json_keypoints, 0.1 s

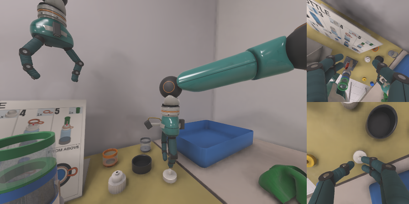R 511 -108 71, 0 1 -100, 100 -6 0, 16, tips 0 -17 145, 12 16 146, -12 16 146. L 540 232 341, 0 0 -100, 71 -70 1, 68, tips 0 43 145, 12 -42 146, -12 -42 147. Base. Camera 196 -12 282, 99 -13 -7, -13 -99 0
{"right": {"points": [511.5, -108.6, 190.6, 493.6, -106.5, 70.6, 529.2, -108.7, 70.6], "thumb": [0.0, -16.8, 145.4], "index": [11.5, 15.7, 146.3], "middle": [-11.5, 16.1, 146.4]}, "left": {"points": [539.6, 232.0, 461.1, 571.5, 200.4, 341.4, 508.8, 262.7, 340.9], "thumb": [0.0, 43.3, 144.9], "index": [11.5, -42.0, 146.3], "middle": [-11.5, -42.4, 146.6]}, "base": [0.0, 0.0, 0.000]}

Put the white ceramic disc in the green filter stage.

{"right": {"points": [513.2, -110.9, 181.6, 495.5, -108.7, 61.6, 530.7, -110.9, 61.6], "thumb": [0.0, -17.0, 145.3], "index": [11.5, 15.6, 146.4], "middle": [-11.5, 16.1, 146.3]}, "left": {"points": [539.6, 232.0, 460.9, 571.9, 200.1, 341.2, 508.5, 263.0, 340.7], "thumb": [0.0, 44.2, 144.9], "index": [11.5, -42.5, 146.3], "middle": [-11.5, -42.7, 146.5]}}
